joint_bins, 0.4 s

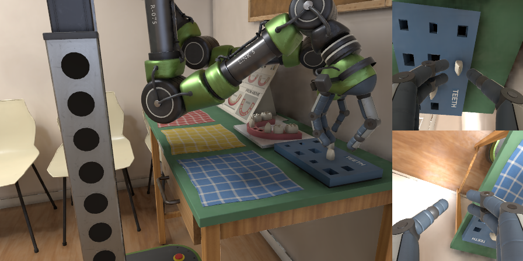R joints 39 -6 131 -16 -88 -159, 348 -476 952, 0 0 -100, -43 90 0, 27, tips 0 -22 145, 12 21 146, -12 22 146. L joints -45 33 64 -29 -69 -132, 562 -192 870, 0 1 -100, 100 -1 0, 25, tips 0 22 145, 12 -21 146, -12 -21 146. Torso joints 642. Base. Camera -52 -913 1147, 26 92 -30, 96 -28 -4

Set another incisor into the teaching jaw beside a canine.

128 128 128 128 128 128 53 128 128 128 128 128 128 128 128 128 127 131 122 128 132 128 52 128 128 128 128 128 128 128 128 128 128 128 128 128
